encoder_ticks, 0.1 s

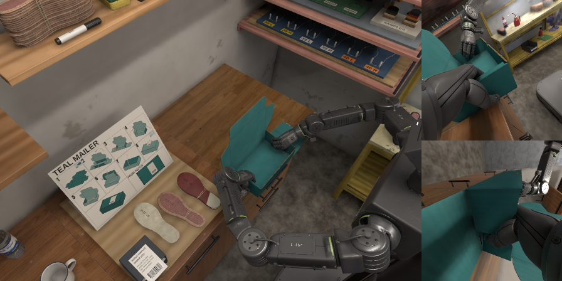R joints 53 57 -78 103 79 -22 -73, 544 -161 936, 69 6 -72, -8 100 0, 2, tips 13 31 103, 18 47 105, 2 44 105, -10 43 102, -23 43 92. L joints 64 35 -78 74 115 -69 -61, 500 99 934, -24 -9 -97, 2 100 -9, 9, tips 13 -28 104, 18 -50 105, 3 -49 104, -10 -50 101, -24 -51 92. Torso joints 801. Base. Camera 221 696 2082, 39 -47 -79, -76 -65 1
2654,2700,1164,3221,2948,1801,1218,2,13,31,103,18,47,105,2,44,105,-10,43,102,-23,43,92,2775,2449,1161,2890,3355,1264,1353,9,13,-28,104,18,-50,105,3,-49,104,-10,-50,101,-24,-51,92,801,0,0,2048

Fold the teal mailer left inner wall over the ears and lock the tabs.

2668,2723,1177,3261,2939,1787,1239,9,13,27,103,18,52,105,2,49,105,-10,48,102,-23,47,92,2784,2435,1137,2887,3316,1268,1383,7,13,-29,104,18,-49,105,3,-49,104,-10,-50,101,-24,-51,92,801,0,0,2048
